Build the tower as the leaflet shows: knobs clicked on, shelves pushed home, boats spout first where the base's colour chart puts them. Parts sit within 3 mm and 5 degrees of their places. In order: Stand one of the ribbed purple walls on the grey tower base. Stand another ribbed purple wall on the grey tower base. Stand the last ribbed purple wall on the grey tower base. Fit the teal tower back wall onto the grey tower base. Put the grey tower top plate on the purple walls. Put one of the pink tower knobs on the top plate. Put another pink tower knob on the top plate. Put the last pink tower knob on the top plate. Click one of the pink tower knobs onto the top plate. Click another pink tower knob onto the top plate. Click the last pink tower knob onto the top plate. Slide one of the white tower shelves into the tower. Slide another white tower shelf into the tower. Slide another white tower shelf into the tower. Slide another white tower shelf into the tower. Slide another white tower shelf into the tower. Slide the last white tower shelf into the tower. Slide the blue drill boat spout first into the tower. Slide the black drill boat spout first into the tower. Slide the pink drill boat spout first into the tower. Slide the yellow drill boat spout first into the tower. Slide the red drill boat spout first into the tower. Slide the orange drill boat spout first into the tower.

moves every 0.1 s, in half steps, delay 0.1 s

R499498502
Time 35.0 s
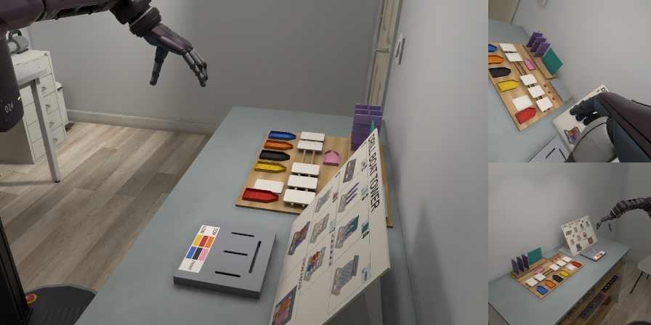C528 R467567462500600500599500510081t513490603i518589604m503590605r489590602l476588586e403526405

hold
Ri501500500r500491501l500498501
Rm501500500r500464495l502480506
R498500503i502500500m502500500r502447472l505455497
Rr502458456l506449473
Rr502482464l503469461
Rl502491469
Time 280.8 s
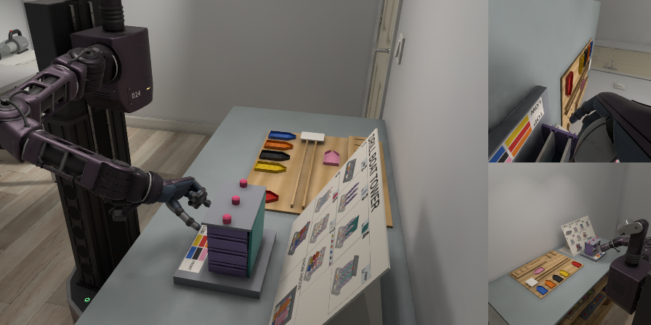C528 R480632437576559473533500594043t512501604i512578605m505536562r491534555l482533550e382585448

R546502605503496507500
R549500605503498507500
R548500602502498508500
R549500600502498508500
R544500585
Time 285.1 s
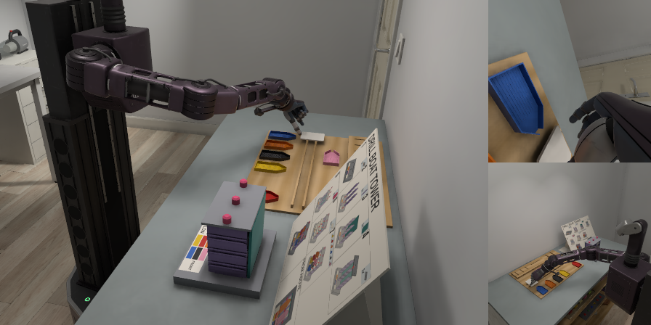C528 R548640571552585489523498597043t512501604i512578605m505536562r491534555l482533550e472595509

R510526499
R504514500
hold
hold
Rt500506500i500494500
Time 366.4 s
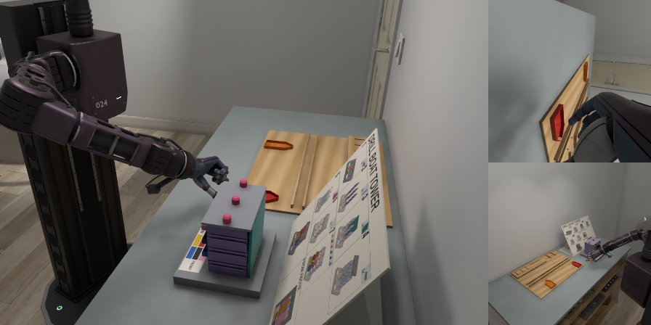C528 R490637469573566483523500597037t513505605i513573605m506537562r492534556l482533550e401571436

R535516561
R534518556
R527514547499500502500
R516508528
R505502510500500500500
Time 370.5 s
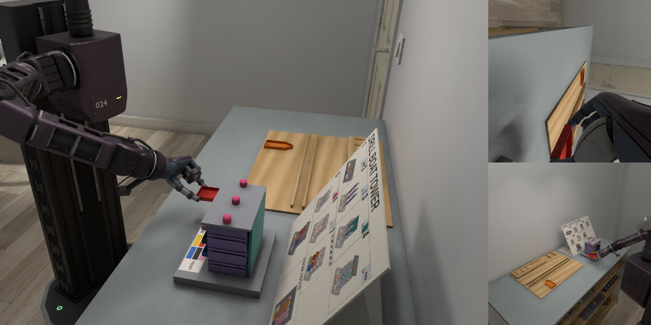C528 R474632458575564484522499598027t513512604i513565605m506538553r491535547l482535543e384569431

R466488451
R477488449498500499500e463510499
R481488439e466522498
R485490440e471524498
R491492453501500498500
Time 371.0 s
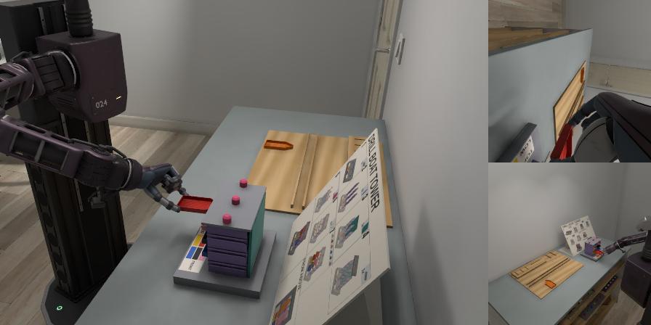C528 R466629443576562483522499598027t513512604i513565605m506538553r491535547l482535543e371571431

R497494475
hold
hold
hold
R514500499
R529502494
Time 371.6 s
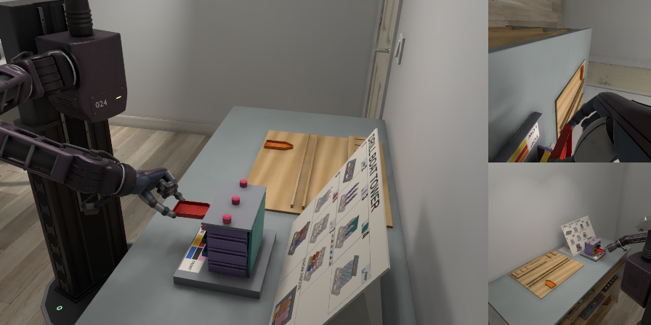C528 R465628438577562484522498598027t513512604i513565605m506538553r491535547l482535543e369573430

R543502491499498502500
R550500491
R553498490
R553500490
R548500490500502500500
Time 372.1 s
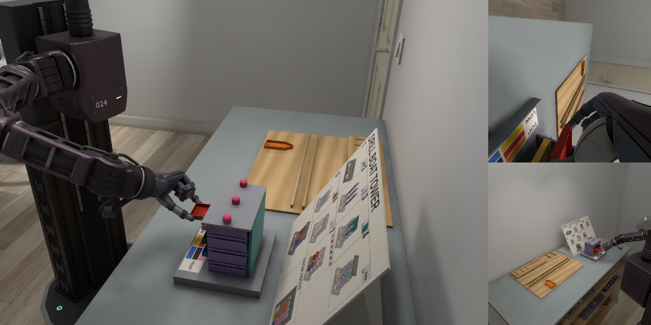C528 R476628435576563485521499598027t513512604i513565605m506538553r491535547l482535543e380574431

R540502492
R529500494499500502500
R520502498501500503500t500510499i501491499r500501500
R512500500t500503500i500497500
Rt500499500i500501500r500499500
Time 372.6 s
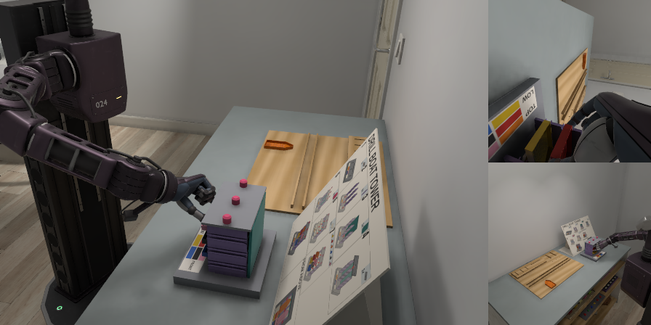C528 R486629433575564485521499598027t513511604i513565605m506538553r491535547l482535543e390575432

Rt500497500i500503500r500499500
Rt500497500i500503500
hold
Ri500502500m500499503r500500502l500500501
Rm500499506r500499505l500498504
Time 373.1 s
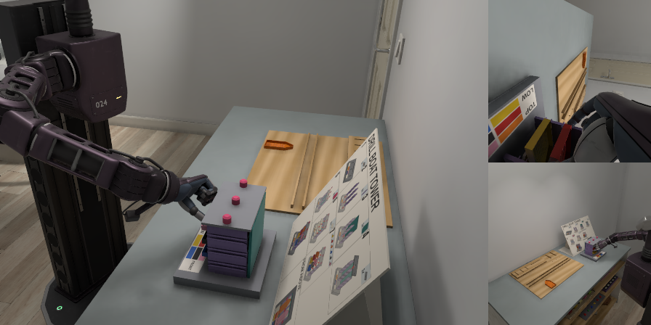C528 R486629433575564484521498598032t512508604i513569605m506538553r491535548l482535543e391575432

Rm500499506l500499503
Rm500500505r500500502l501499504
Rm500500504r500500502l501499503
hold
Rr500500502
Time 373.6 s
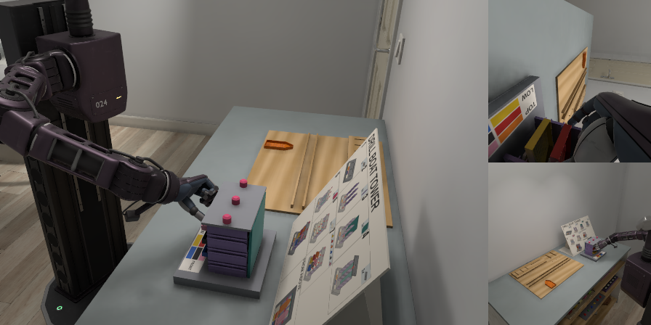C528 R486629433575564484521498598033t512508604i513570605m506536561r491534553l482533548e391575432

R495498504r500500502l500500501
R479496508l500500501
R464494518
R462494540
R473496563t500497500i500504500
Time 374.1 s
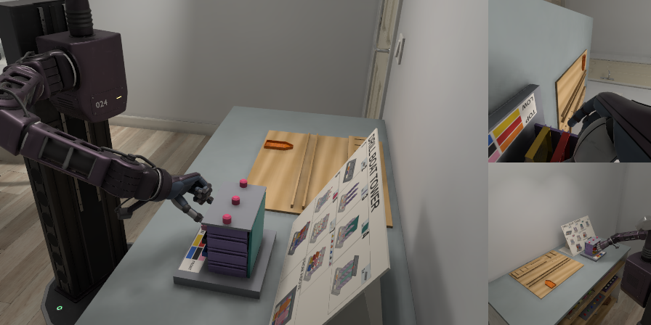C528 R481629435575564484522499598033t512508604i513570605m506536562r492534555l482533550e387574431

R491500581499500502500
R506504586t500498500
R512506576
R514504562
R519504565
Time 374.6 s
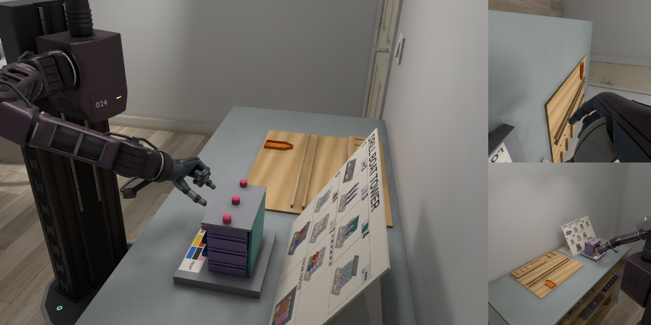C528 R481629454575564484522499598037t512505604i513574605m506536562r492534555l482533550e385571431

R527504582
R534506598501500503500
R535506603
R533504595
R528502580
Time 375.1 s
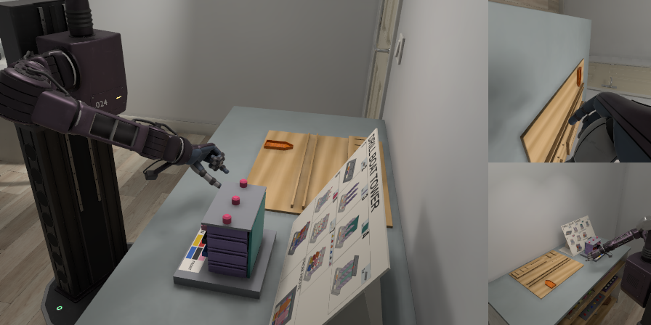C528 R488631476574565484522499598037t512505604i513574605m506536562r492534555l482533550e399567435

R523502566
R520502559
R523502570
R527502589
R533504604499500502500
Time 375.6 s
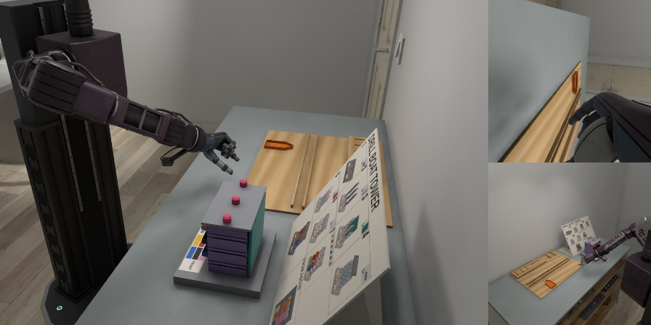C528 R495632494574565484522499598037t512505604i513574605m506536562r492534555l482533550e414565443

R535504608
R534504610
R532504609e570496585
R529506602500500500500
R525506593
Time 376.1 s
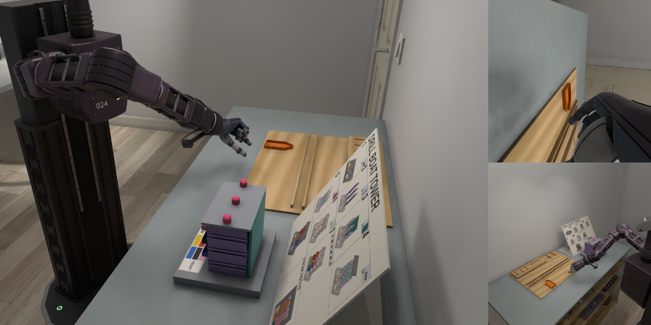C528 R503634522573566483522500598037t512505604i513574605m506536562r492534555l482533550e433563461

R521504574
R517506560500500500500
R520508564e528528545
R525512578e531546549
R531518587499500502500e531558556
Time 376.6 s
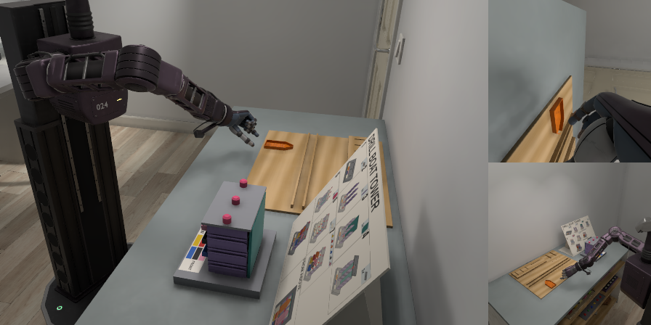C528 R509635541573566483522500597037t512505604i513574605m506536562r492534555l482533550e443566478

R533522588e529560564
R530522574e521554557
R520516552e513540543
R509508527e505524519
Re501510505
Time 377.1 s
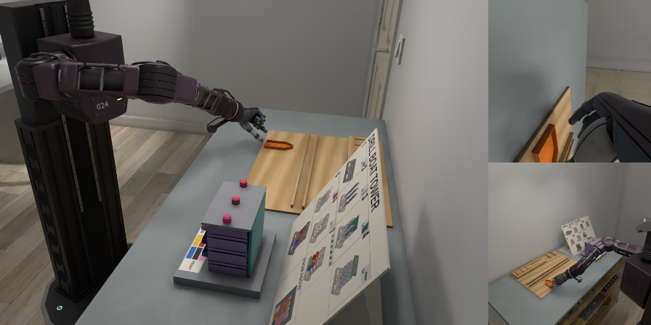C528 R516641559572567483522501597037t512505604i513574605m506536562r492534555l482533550e450579492

hold
hold
R500500500502500501500
hold
R503508499
R508522498e500534500
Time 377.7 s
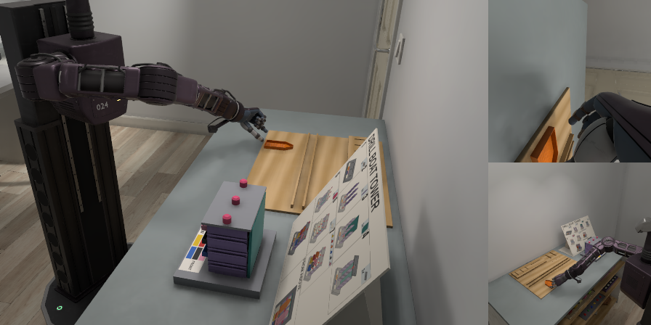C528 R516641559572567483522500597037t512505604i513574605m506536562r492534555l482533550e450580493

R512530496e498546496
R512530496e497540498
R508522498e497526501
hold
hold
